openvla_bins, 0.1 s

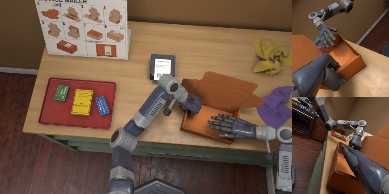R 353 173 1036, -39 35 85, -85 -49 -18, 27, tips 54 104 74, 27 143 97, 5 150 106, -18 144 97, -40 123 85. L 200 72 1083, 4 36 93, -93 -32 16, 7, tips 15 -24 123, 21 -47 125, 5 -46 125, -12 -46 120, -27 -49 110. Base. Camera 1941, 1 -35 -94

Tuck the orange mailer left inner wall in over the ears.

113 134 121 126 124 129 73 128 128 128 128 128 128 128 128 128 128 128 128 128 128 128 128 128 128 128 128 128 0 128 128 128 128 128 128 128 128 128 128 128 128 128 128 128 128 128 128
